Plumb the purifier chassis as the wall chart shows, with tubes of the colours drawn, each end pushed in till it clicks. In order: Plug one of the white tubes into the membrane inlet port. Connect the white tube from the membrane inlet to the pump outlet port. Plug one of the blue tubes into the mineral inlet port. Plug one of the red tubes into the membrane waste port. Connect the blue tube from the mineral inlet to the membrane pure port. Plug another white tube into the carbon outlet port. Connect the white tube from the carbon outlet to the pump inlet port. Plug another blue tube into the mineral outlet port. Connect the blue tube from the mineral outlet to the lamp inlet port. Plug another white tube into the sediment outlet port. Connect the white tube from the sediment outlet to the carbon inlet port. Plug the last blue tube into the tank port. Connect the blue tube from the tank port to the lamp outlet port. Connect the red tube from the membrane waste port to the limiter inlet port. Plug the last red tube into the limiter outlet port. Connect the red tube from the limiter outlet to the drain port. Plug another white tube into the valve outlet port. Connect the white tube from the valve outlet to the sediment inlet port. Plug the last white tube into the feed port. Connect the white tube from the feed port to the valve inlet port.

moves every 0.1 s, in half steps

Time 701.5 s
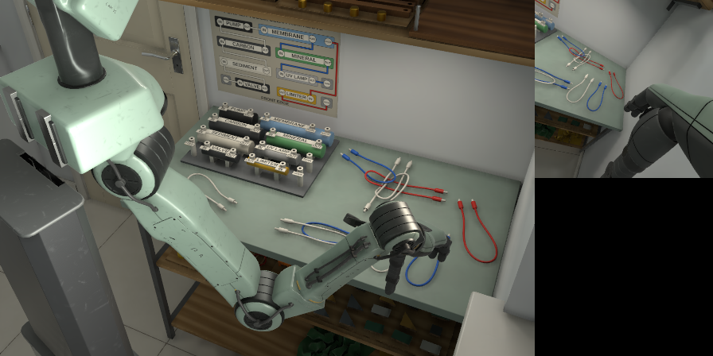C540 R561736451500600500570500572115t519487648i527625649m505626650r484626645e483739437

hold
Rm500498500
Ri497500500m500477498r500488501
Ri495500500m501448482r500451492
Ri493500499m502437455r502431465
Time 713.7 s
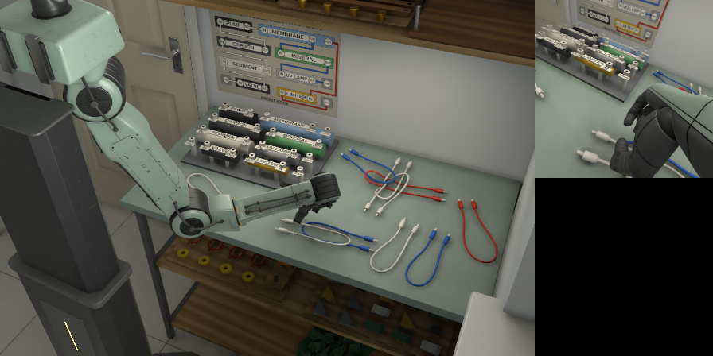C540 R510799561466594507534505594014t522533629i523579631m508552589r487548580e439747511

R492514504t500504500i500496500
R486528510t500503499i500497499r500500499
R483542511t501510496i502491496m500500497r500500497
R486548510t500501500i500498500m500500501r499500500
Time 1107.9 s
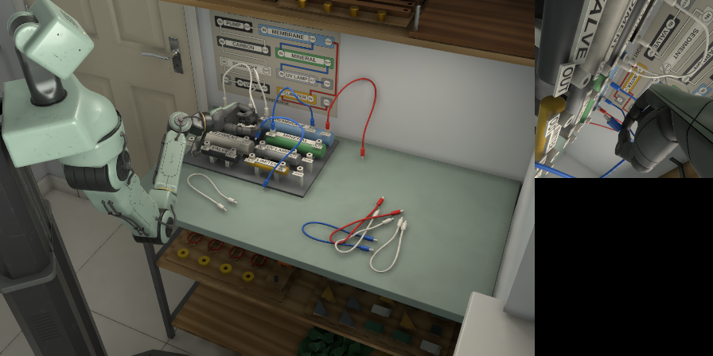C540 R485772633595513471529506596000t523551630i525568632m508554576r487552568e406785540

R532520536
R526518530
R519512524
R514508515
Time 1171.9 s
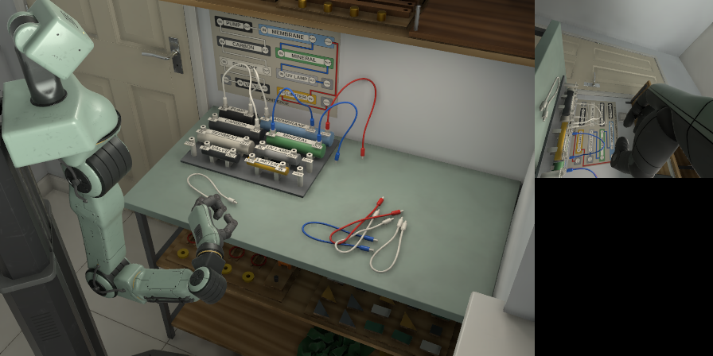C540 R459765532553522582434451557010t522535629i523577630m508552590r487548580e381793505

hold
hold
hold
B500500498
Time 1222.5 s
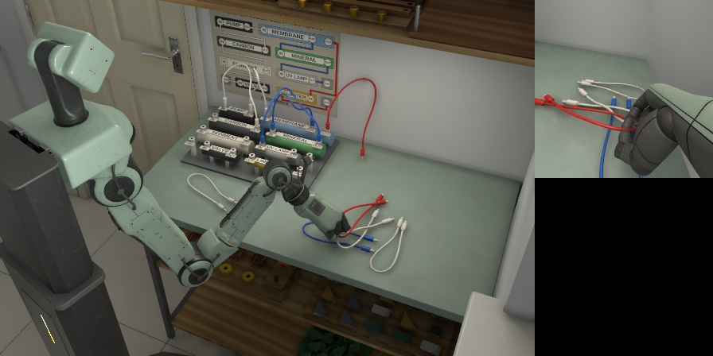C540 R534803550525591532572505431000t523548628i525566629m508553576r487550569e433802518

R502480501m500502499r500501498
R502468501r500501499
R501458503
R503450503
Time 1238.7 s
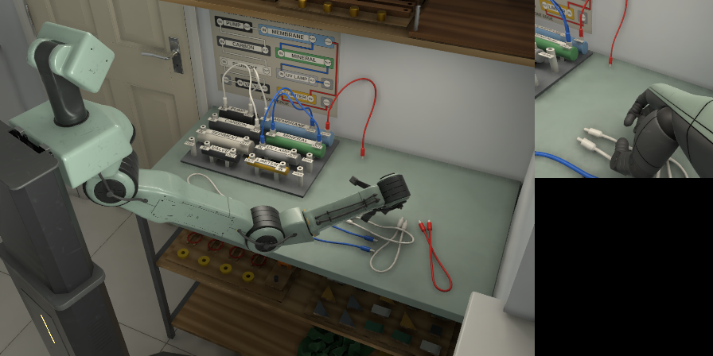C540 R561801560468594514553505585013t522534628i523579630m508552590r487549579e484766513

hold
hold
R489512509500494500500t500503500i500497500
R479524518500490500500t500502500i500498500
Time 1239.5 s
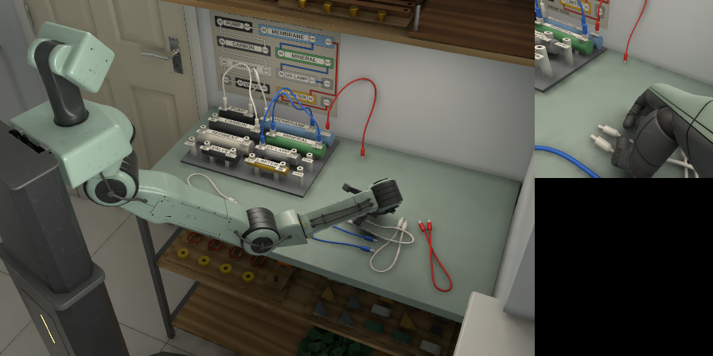C540 R555810565467594511545506589005t522539627i524573629m507552589r487549580e481769515

R497516501t500499501i500501501m500500501r500500501
Rt500498502r500500501
hold
hold
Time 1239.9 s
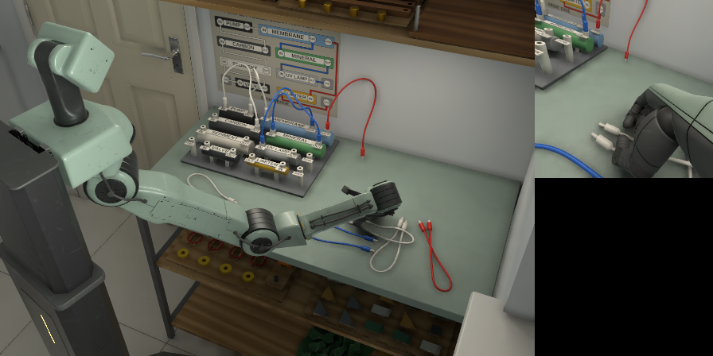C540 R555811565467594511545505589006t522539629i524574630m507552590r487549580e480770515

R500508500t500503500i500496500
R500518500t500506500
R500516500i501495500
R500510500i501496500
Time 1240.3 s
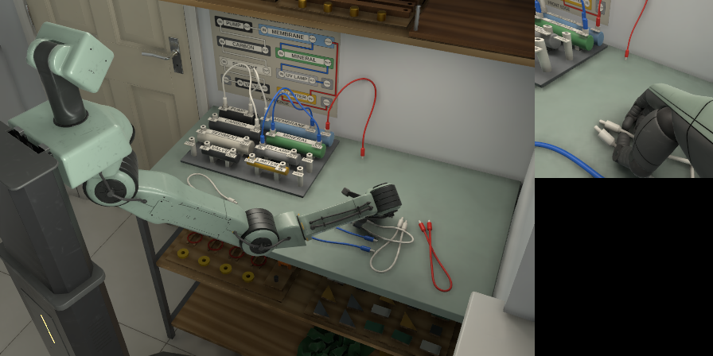C540 R555813565468594511545505589000t523543629i525569630m507552590r487549580e480770515

Rt499502500i500496501
Rt499503500i500496501
Rt499498500i500496501
Ri500495500
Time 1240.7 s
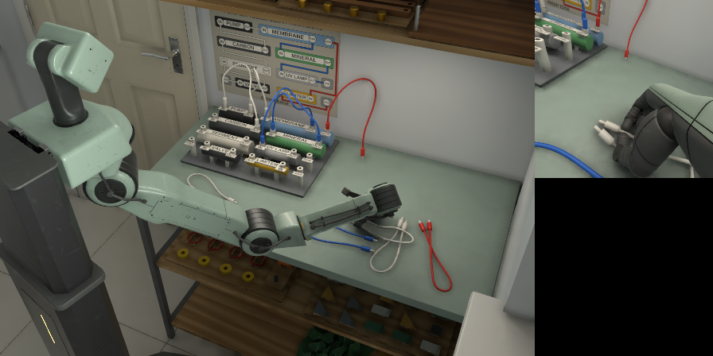C540 R555813565468594511545505589000t523542629i525566631m507552590r487549580e480770515

Ri500495500
Ri501495500
R496502499t499501500i501495499
R496494499t500506498i501496498m500500499r500500499
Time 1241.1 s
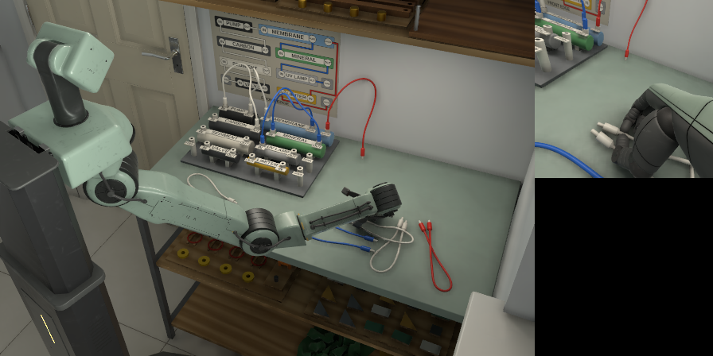C540 R555813565468594511545505589000t523540629i525562631m507552590r487549580e480770515

R498482499t500517493i502488492m501500497r500500497
R500470500t502524487i504481486m501500496r500500496
R500462500t501519490i503484490m500500496r500500496
R500462500t500513493i502488493m500500496r500500497
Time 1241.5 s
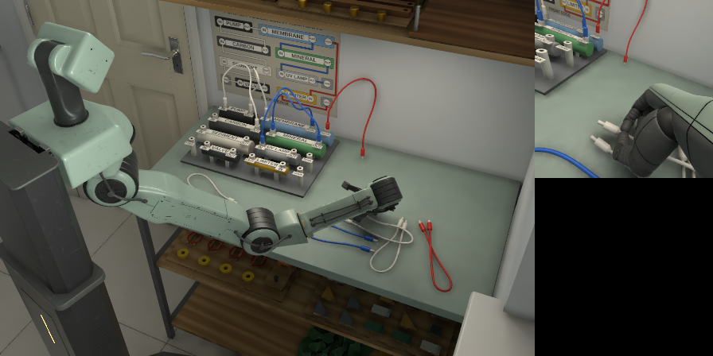C540 R555806565468594511545505589000t524544629i525561630m508552585r487549575e481769515

R500476500t500512494i502490494m500500496r500500497
Rm500500496r500500497
Rm500500496r500501497
Rm500500496r500501497
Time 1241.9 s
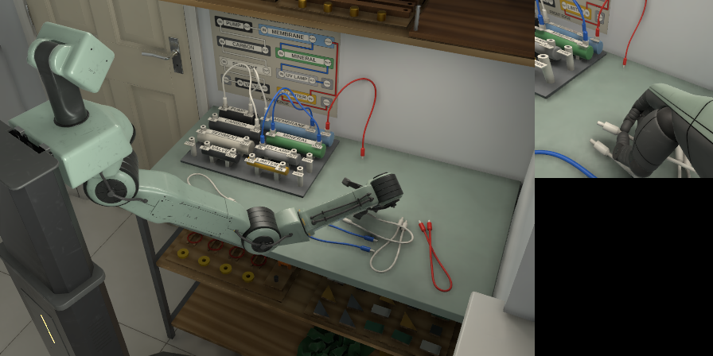C540 R555804565467594511545505589000t524544629i525561630m508552580r487549571e481769515

Rm500500496r500501497
Rm500501497r500501497
hold
Rm500501499r500502498
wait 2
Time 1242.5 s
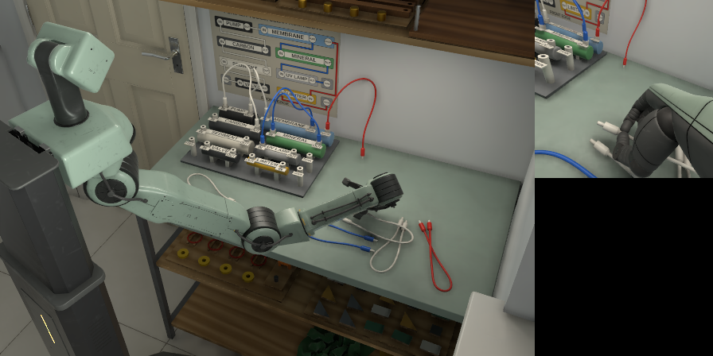C540 R555804565467594511545505589000t524544629i525561630m508554576r487552567e481769515

hold
hold
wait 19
R499480502499500497500
R497460501498500495500
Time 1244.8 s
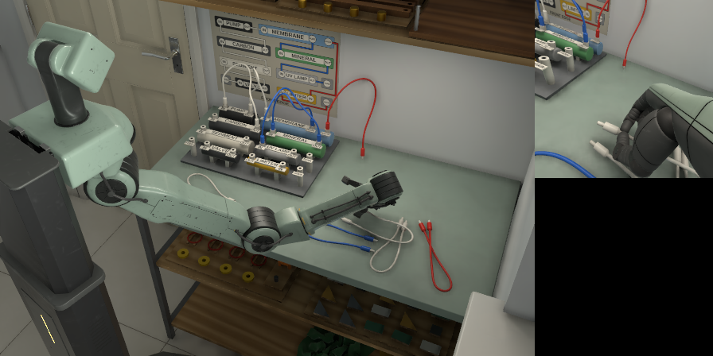C540 R555801565469594510545505589000t524544629i525561630m508554576r487552567e481769516

R493446502496500488500t500513493i502488493
R489440502492500480500t501516491i503486491
R484434503489500475500t501518490i503484490
R479430506487502470500t501522487i503481487
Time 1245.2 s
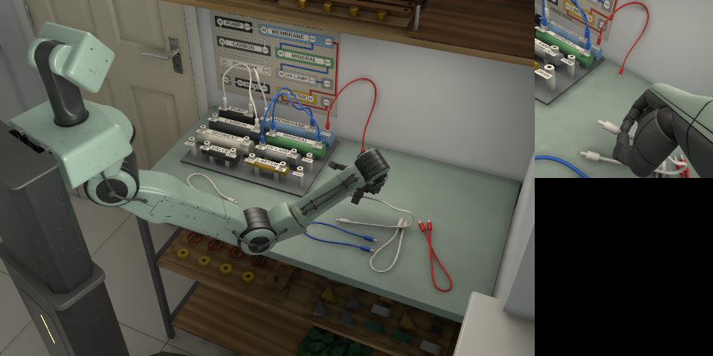C540 R553788565485599504546503588000t524545629i526561630m508554576r487552567e478771518

R474432508486502468500t502524485i504480485
R471434509483502469500t502525485i505479484
R469438510481504468500
R467440510482504466500
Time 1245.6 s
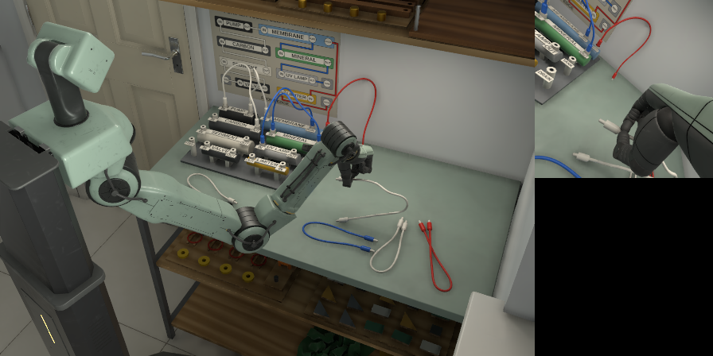C540 R547774566510599492550501587000t524546629i525561630m508554576r487552567e473776523

R464444511481506468500
R462444512481506468500i505478484
R459446514479506468500
R459450514479508468500
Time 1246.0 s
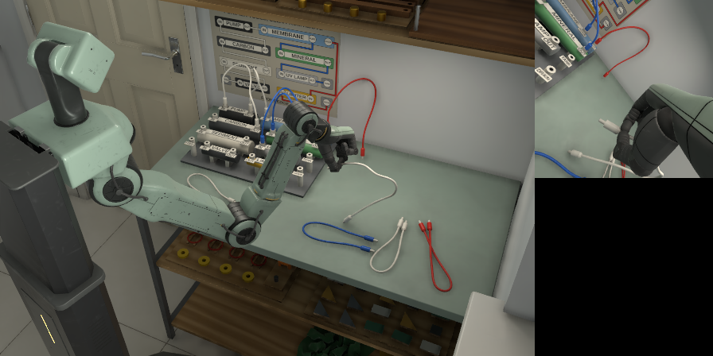C540 R540761568534592478554500584000t524546629i525561630m508554576r487552567e467779532

R458450517479508469500
R456450519479508469500
R451450519479508469500
R449452520479508469500
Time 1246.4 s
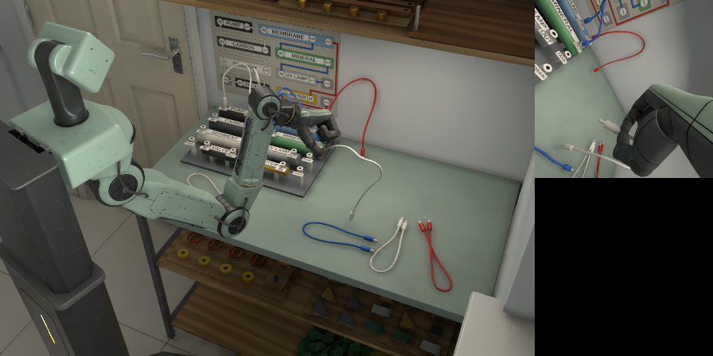C540 R531750571552577464559498581000t524546629i526561630m508554576r487552567e459780542

R445452524478508467500
R440452526478508467500
R433450530477508469500
R427448534477508469500
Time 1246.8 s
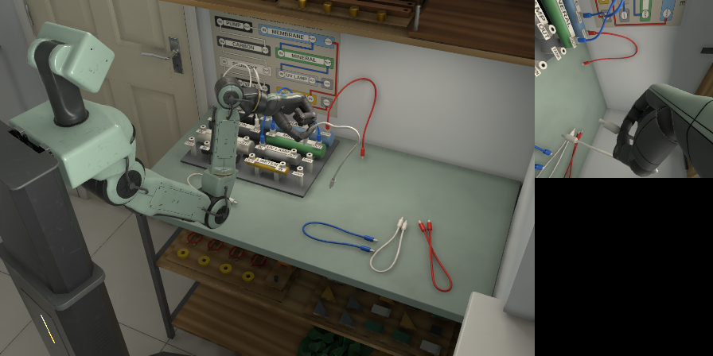C540 R518738576566557450563495578000t524546629i525561630m508554576r487552567e445782554

R423448539479504469500
R417450544480502472500
R414454549481500476500
R412460552483496482500
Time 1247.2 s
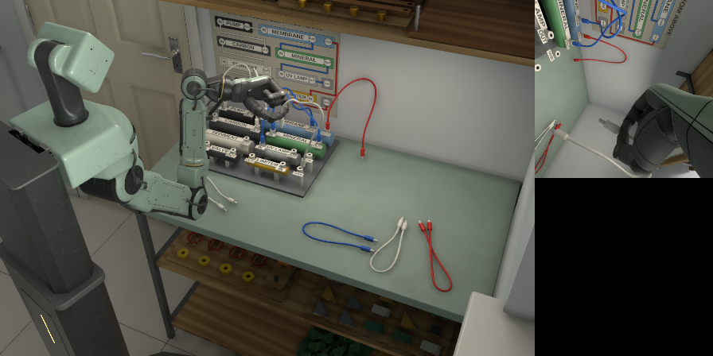C540 R500727586575536444562494578000t524546629i525561630m508554576r487552567e429783563

R413466557487494487500
R412472559489492494500
R412482561491490501500
R413492561492490506500
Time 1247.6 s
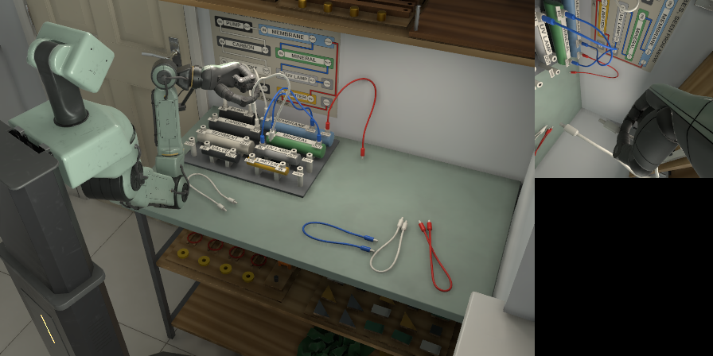C540 R480721599579530447556498583000t524546629i525561630m508554576r487552567e415780571

R420508559496494505500
R428522556499496504500
R445538543
R466546526
